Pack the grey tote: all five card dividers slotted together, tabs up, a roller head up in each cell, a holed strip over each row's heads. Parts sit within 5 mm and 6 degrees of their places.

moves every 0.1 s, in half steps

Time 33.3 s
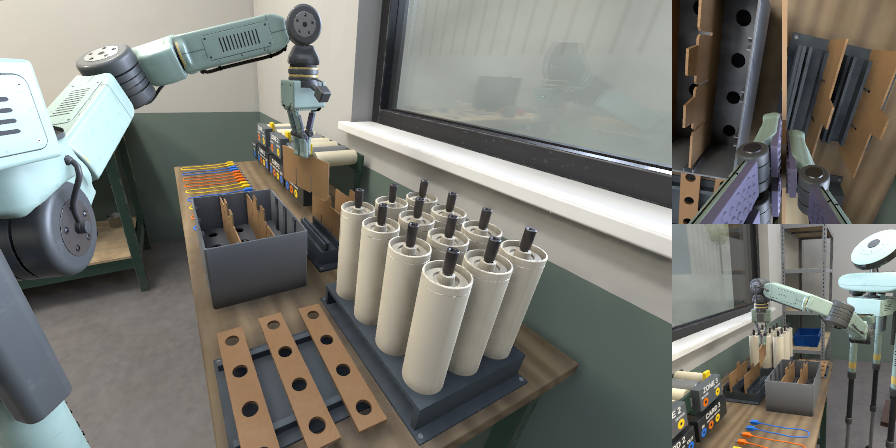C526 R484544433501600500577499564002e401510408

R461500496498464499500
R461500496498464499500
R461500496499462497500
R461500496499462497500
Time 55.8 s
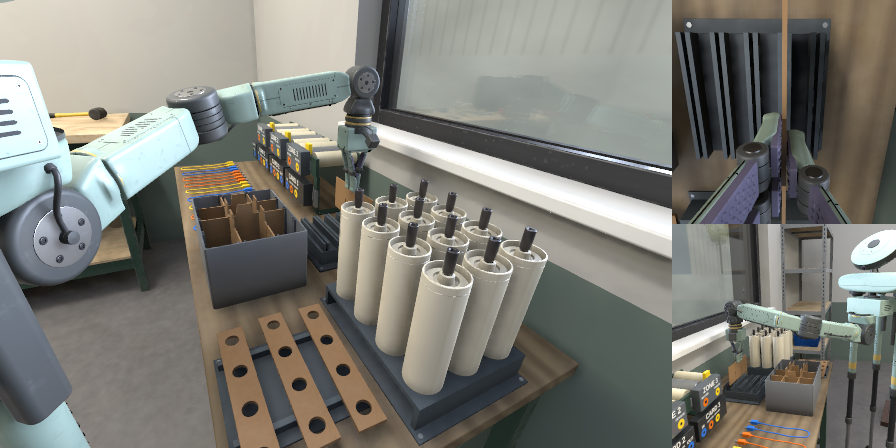C526 R517566446500600500590500544002e435525412

R499398497
R497398497502498501500
R490422492500496500500
R484448485500492500500
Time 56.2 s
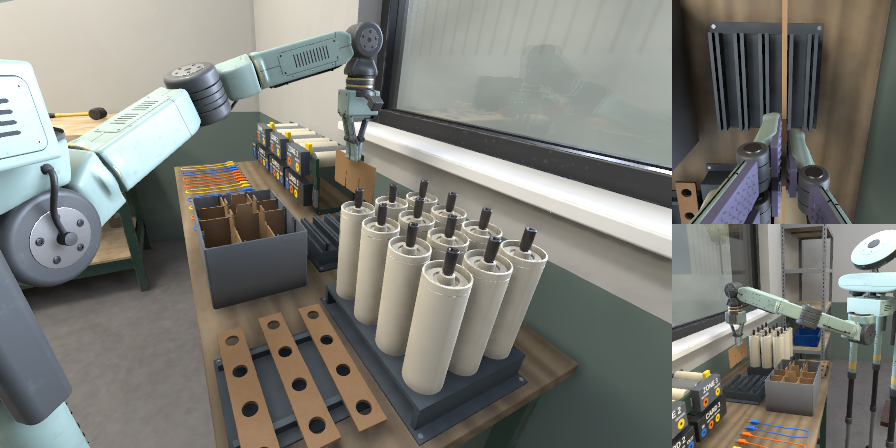C526 R516547444500600500589500546002e438515408

R476474484500484500500
R474488479498476499500
R466496472498468499500
R458500465499464497500
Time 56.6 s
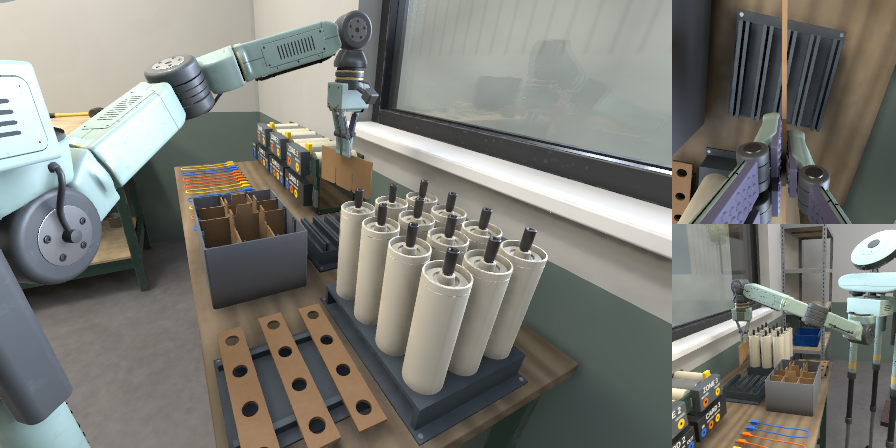C526 R509545439501600500578499562002e430512409

R454500463499464497500
R452500463498462499500
R453500461498462499500
R453500461496464499500
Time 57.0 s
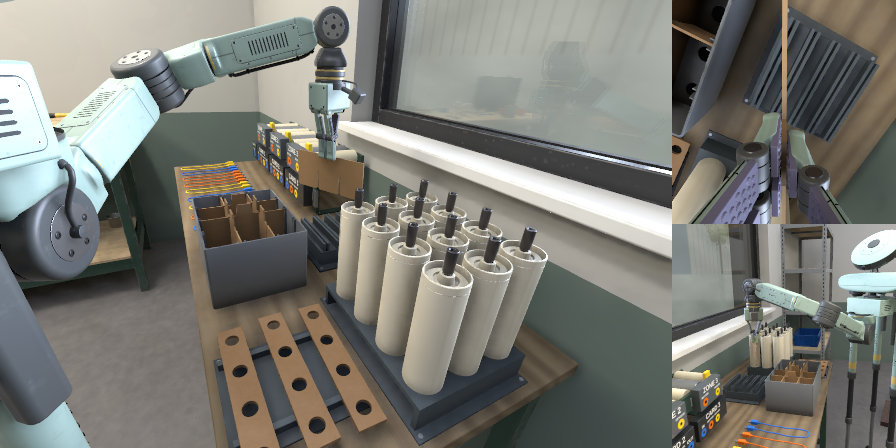C526 R499545431503600501558498581002e415511410

R451500460497464497500
R452500463499462497500
R453498461498462499500
R453500461498464499500
